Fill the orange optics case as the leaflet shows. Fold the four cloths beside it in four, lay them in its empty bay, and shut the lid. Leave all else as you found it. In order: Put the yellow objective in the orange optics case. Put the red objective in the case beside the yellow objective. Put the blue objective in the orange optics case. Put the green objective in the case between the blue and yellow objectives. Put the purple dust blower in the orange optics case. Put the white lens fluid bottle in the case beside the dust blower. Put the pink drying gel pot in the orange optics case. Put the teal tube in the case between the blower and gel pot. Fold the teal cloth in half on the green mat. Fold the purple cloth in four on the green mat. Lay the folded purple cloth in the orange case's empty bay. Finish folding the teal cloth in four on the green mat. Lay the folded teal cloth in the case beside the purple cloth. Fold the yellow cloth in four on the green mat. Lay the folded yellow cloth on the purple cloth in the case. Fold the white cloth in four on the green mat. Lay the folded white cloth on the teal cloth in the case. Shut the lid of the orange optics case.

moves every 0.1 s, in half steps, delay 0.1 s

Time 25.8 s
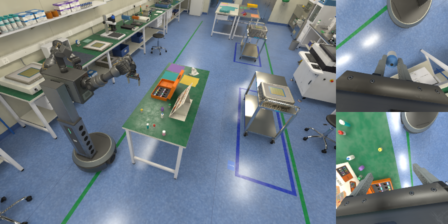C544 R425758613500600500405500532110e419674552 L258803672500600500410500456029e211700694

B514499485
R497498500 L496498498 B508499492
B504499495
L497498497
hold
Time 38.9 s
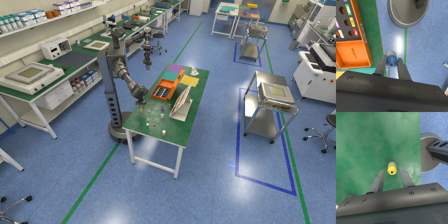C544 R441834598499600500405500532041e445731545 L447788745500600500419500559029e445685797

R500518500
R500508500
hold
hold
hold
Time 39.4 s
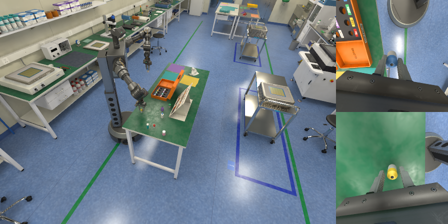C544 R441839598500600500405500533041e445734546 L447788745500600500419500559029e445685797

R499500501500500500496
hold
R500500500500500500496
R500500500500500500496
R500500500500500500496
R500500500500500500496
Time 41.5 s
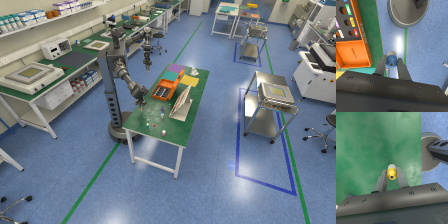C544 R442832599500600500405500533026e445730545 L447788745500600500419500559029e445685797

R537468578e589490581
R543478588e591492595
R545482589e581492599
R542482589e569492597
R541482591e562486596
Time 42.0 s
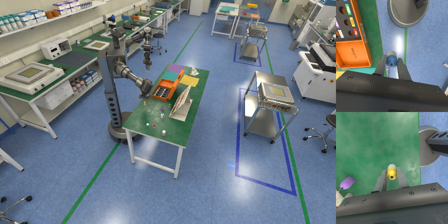C544 R451824618500600500405500533026e465728565 L447788745500600500419500559029e445685797

R541484588e550486595
R542484589e542486592
R543486591501500499500e535488585
R543488591e528492583
R543492588e522494583
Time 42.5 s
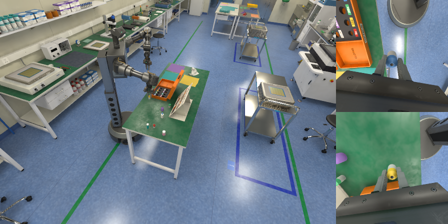C544 R461820639499600500405500533026e478724590 L447788745500600500419500559029e445685797

R543494588e518494584
R545494589e514496583
R546496591e510498584
R543498588e505500582
R543500588e503496585
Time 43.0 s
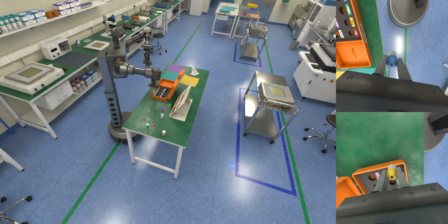C544 R474818666500600500405500532026e483723612 L447788745500600500419500559029e445685797

R545500589e498498586
R546498591
R543500588
R537514575
R529528558
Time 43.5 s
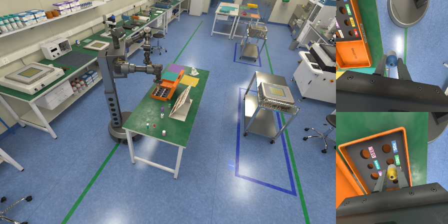C544 R486818690500600500405500532026e482723635 L447788745500600500419500559029e445685797

R516538532
R507540510
R500532497
R499520496
hold
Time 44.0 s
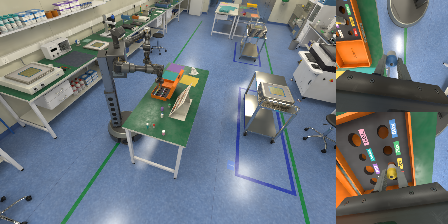C544 R490827698500600500405500532026e479729645 L447788745500600500419500559029e445685797

R500504500
R500500500
hold
hold
hold
R500500500
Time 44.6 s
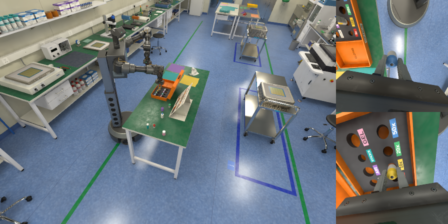C544 R490829698500600500405500532026e478730645 L447788745500600500419500559029e445685797

R501502501
R500506503
R500510503
R501514501
R500516500
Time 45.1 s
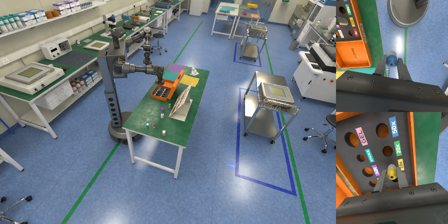C544 R490830698500600500405500532026e478731646 L447788745500600500419500559029e445685797

R500518500
R500518500
R500516500
R499514499
R499510499
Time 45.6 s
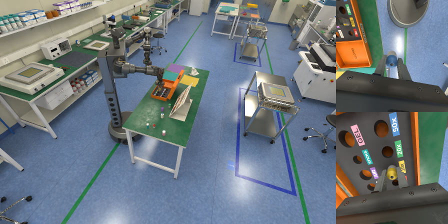C544 R491835698500600500405500532026e477735647 L447788745500600500419500559029e445685797

hold
R499502501
hold
hold
hold
R500498500500500500514
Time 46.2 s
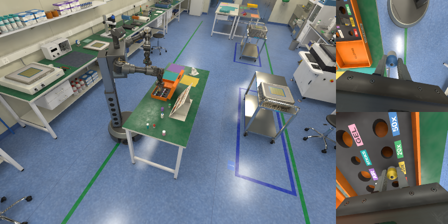C544 R490836698500600500405500532026e476736648 L447788745500600500419500559029e445685797

hold
hold
R499500499
hold
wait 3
R500490500
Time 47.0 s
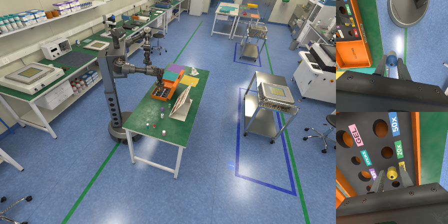C544 R490836698500600500405500532040e476736648 L447788745500600500419500559029e445685797

R500476500
R501456499e510464493
R500442494
R497436476
R495442450
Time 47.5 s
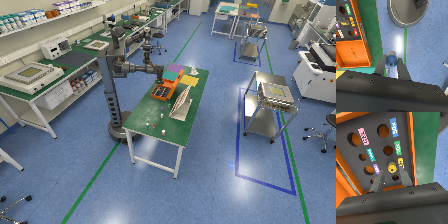C544 R491826697500600500405500532040e478729646 L447788745500600500419500559029e445685797

R493460425
R492484406
R491494399e511486403
R489496401e505484403
R488496402
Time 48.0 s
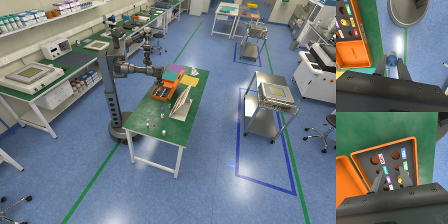C544 R489819675501600500405501532040e483723624 L447787745500600500419500559029e445685797

R489494401
R491494399
R491496399
R491496399e479486410
R489496401
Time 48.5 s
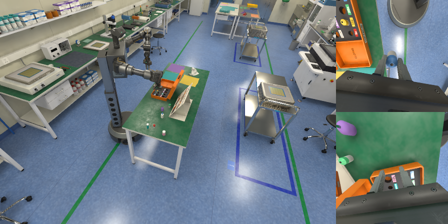C544 R486818649501600500405500532040e481721597 L447788745500600500419500559029e445685797

R491496402
R491496399
R492496401
R492498401
R494500399e450490423
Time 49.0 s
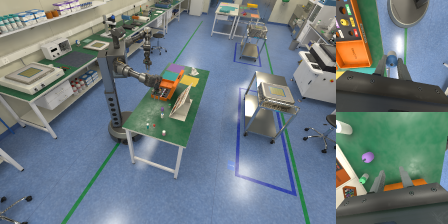C544 R484817622500600500405500532040e471718573 L447788745500600500419500559029e445685797

R495500401e448486426
R497500399
R497502399
R497502399
R498504398
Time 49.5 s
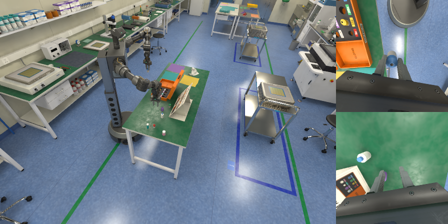C544 R483817595500600500405500532040e457716553 L447787745500600500419500559029e444685797

R498504401e448492456
R498502401
R498502401
R498502401
R499502400
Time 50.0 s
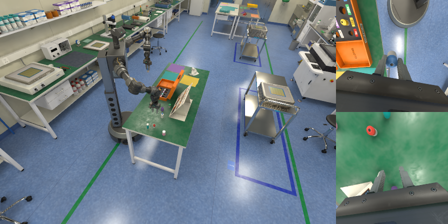C544 R482818569500600501405500532040e441715540 L447788745500600500419500559029e444685797

R499504400
R498514404
R498524412
R498536436
R500544465
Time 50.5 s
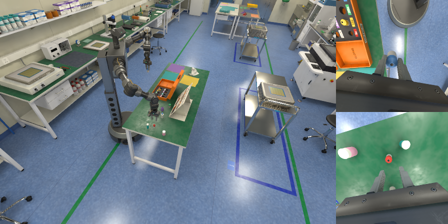C544 R482822544500600501405500533040e433717535 L447787745500600500419500559029e444685797

R501550486
R500552497
R500550500
R499544501
R497532500
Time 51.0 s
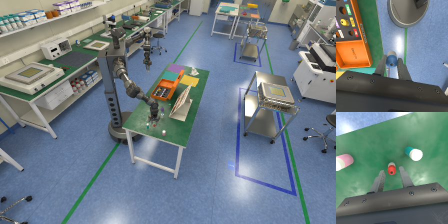C544 R482835541500600500405500532040e437722538 L447788745500600500419500559029e444685797

R500518500
R500508500
hold
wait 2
R500500500500500500496
hold
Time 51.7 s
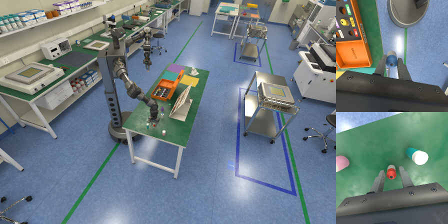C544 R482839541500600500405500532040e438725539 L447788745500600500419500559029e444685797

hold
R499498501500500500496
hold
R500500500500500500496
hold
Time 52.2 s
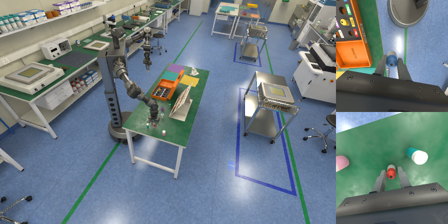C544 R482839541500600500405500533028e438725539 L447788745500600500419500559029e444685797

R500500500500500500496
hold
R500500500500500500496
hold
R500500500500500500496
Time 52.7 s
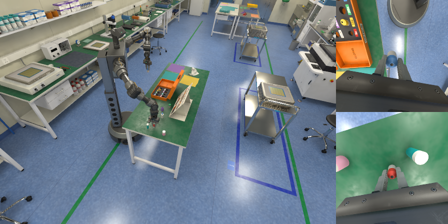C544 R482839541500600500405500532024e438725539 L447788745500600500419500559029e444685797

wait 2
R500490500
R500476500
R499456501
R499438501
R500426503
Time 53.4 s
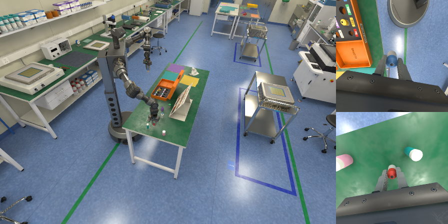C544 R482833541500600500405500532023e436723538 L447788745500600500419500559029e444685797

R498424510
R500436535
R499452564
R500474585
R499488596e531492515
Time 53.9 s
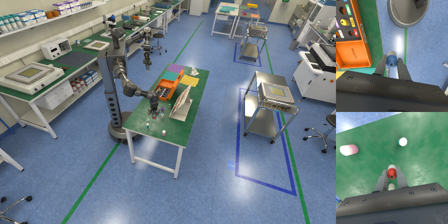C544 R482816550501600500405501533023e431716534 L447787745500600500419500559029e444685797

R498496600e539494521
R499496599e546498526
R498498600
R498496598
R498496600
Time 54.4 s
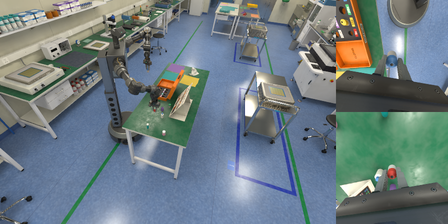C544 R482815576500600500405500533023e441716540 L447788745500600500419500559029e445685797

R498496600
R499496599
R501496600e563500559
R501498600e564500566
R502498599e562502573
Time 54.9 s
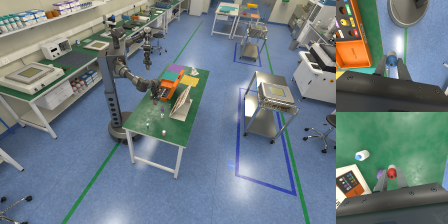C544 R481815603500600500405500533023e456717553 L447787745500600500419500559029e445685797

R502498599
R505498599
R506500598
R511498599
R512500598e543504594
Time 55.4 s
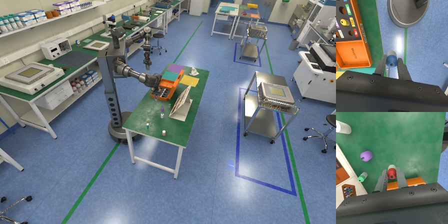C544 R483814629500600500405500533023e472718574 L447788745500600500419500559029e445685797

R512500598e538500593
R513500600
R515500598
R513502597
R513502597
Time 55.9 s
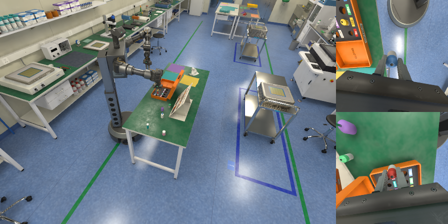C544 R486815656500600500405500533023e481720599 L447788745500600500419500559029e445685797

R515502598
R515502598
R516502597e499500596
R515502598e495498603
R515500595
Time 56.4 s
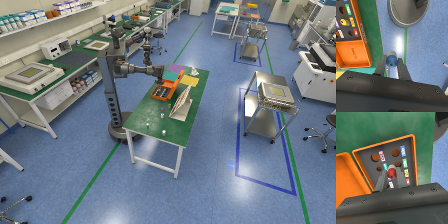C544 R490816682500600500405500533023e483722625 L447788745500600500419500559029e445685797

R515500595
R515504598
R514512591
R510526567
R506540541
